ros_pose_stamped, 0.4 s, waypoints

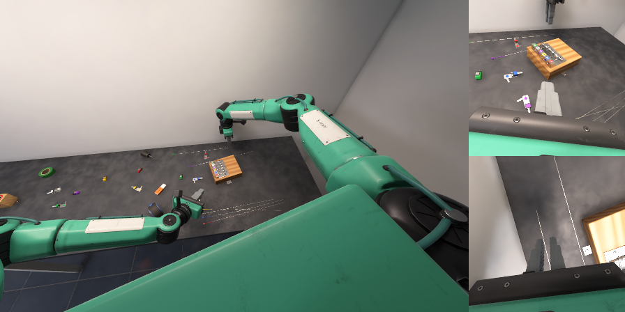R 738 -245 75, -3 -7 -100, -97 25 1, 11. L 460 -7 114, 65 -60 -47, -68 -73 0, 0. Base. Head -22 51. Camera 127 -29 750, 57 -23 -78, -38 -93 0
right_pose: {position: {x: 0.7384, y: -0.2455, z: 0.0751}, orientation: {x: 0.612, y: -0.790, z: 0.018, w: 0.032}}
right_gripper: {position: 0.0107}
left_pose: {position: {x: 0.4596, y: -0.0067, z: 0.1141}, orientation: {x: 0.798, y: -0.313, z: 0.479, w: 0.189}}
left_gripper: {position: 0.0000}
base: {forward: 0.0000, left: 0.0000, turn_left: 0.000}
head: {pan: -0.386, tilt: 0.898}

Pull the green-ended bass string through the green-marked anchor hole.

right_pose: {position: {x: 0.7524, y: -0.2451, z: 0.0389}, orientation: {x: 0.616, y: -0.787, z: 0.022, w: 0.031}}
left_pose: {position: {x: 0.4598, y: -0.0068, z: 0.1140}, orientation: {x: 0.798, y: -0.314, z: 0.479, w: 0.189}}
base: {forward: 0.0001, left: -0.0003, turn_left: 0.000}
